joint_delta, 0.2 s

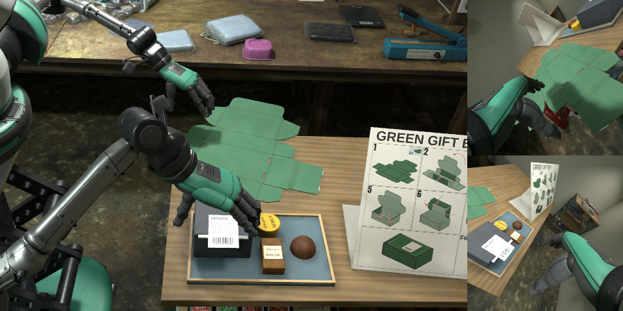R joints 70 66 -32 111 -113 92 -148, 527 -317 1054, 0 0 -100, 100 0 0, 96, tips 15 -12 123, 21 106 124, 4 106 125, -13 107 122, -28 104 102. L joints 27 86 -28 128 62 -37 21, 483 250 881, 20 -6 -98, -86 47 -21, 96, tips 15 12 123, 21 -106 124, 4 -106 126, -13 -107 122, -28 -104 102. Torso joints 204. Base. Camera 485 -854 1639, 9 76 -64, 100 -7 6

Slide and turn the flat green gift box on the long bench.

R500499501501499501500500 L564681357566298603843500t500500500 B500500500
